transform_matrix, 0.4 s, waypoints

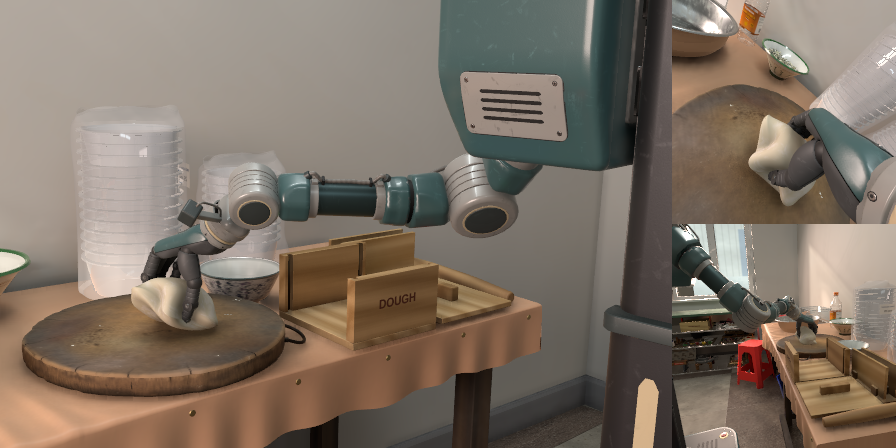R 616 64 73, 13 14 -98, 98 15 15, 48, tips 13 11 124, 21 73 125, 4 76 126, -12 85 122, -27 79 109. Base. Camera -353 757 446, 66 -72 -21, -73 -68 2
matrix: -0.165 0.977 0.132 0.616 0.979 0.147 0.142 0.064 0.119 0.153 -0.981 0.073; gripper: 0.048; thumb: 0.013 0.011 0.124; index: 0.021 0.073 0.125; middle: 0.004 0.076 0.126; ring: -0.012 0.085 0.122; little: -0.027 0.079 0.109
base: 0.000 0.000 0.000

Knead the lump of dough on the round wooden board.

matrix: 0.088 0.991 0.096 0.616 0.956 -0.111 0.273 0.063 0.282 0.068 -0.957 0.068; gripper: 0.039; thumb: 0.016 0.022 0.123; index: 0.021 0.069 0.125; middle: 0.004 0.073 0.125; ring: -0.012 0.084 0.122; little: -0.028 0.073 0.109
base: 0.000 0.000 -0.001
